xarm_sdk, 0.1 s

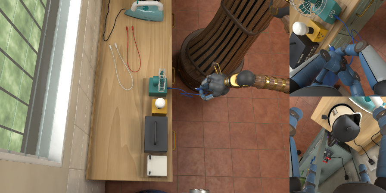R 333 -509 346, 5 0 -100, 75 -66 4, 195, tips 0 -110 179, 109 0 179, 0 109 179, -109 0 179. L 602 323 229, 39 -42 -82, -73 -68 0, 4, tips 0 3 165, -26 0 111, -2 -21 164, 16 0 142. Base. Camera 1139 537 1560, -18 -25 -95, -83 56 1
right.set_servo_cartesian([333.4, -508.6, 345.5, 177.8, -2.1, 48.7])
right.set_gripper_position(850)
right.move_thumb(0.0, -109.6, 178.9)
right.move_index(109.4, 0.0, 179.0)
right.move_middle(0.0, 109.4, 179.0)
right.move_ring(-109.4, 0.0, 179.0)
left.set_servo_cartesian([601.7, 322.6, 229.4, -179.8, -34.9, -47.3])
left.set_gripper_position(18)
left.move_thumb(0.0, 3.2, 165.0)
left.move_index(-26.3, -0.1, 110.8)
left.move_middle(-1.9, -20.5, 163.7)
left.move_ring(16.2, 0.0, 142.5)
base.move(0.0, 0.0, 0.0)

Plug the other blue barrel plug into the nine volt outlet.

right.set_servo_cartesian([333.2, -508.6, 345.5, 177.8, -2.2, 48.7])
left.set_servo_cartesian([601.5, 322.4, 229.7, -179.6, -34.8, -47.3])
left.set_gripper_position(0)
left.move_thumb(0.0, -8.9, 152.5)
left.move_index(-26.0, -0.1, 113.6)
left.move_middle(0.1, -3.3, 150.8)
left.move_ring(23.0, 0.0, 133.7)
base.move(0.1, -0.1, 0.0)
